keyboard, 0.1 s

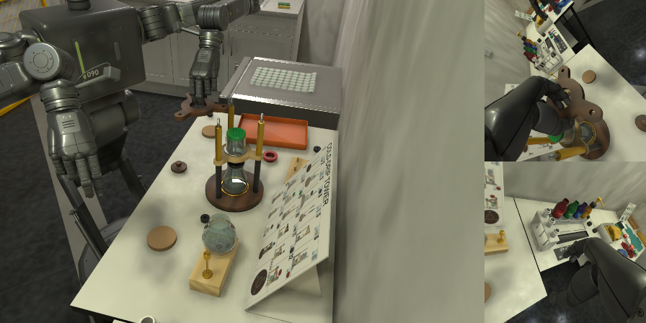R -280 461 533, 0 100 0, 45 0 -89, 69, tips 16 5 124, 21 90 125, 4 89 125, -10 40 66, -21 39 60. L -98 476 913, 5 100 0, 23 -1 97, 21, tips 13 -30 126, 23 -65 124, 4 -66 123, -10 -40 66, -21 -39 60. Base. Camera 803, 3 61 79, 100 -4 0

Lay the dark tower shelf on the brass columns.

R> x1 L> d21 r5 w1 e2 x15
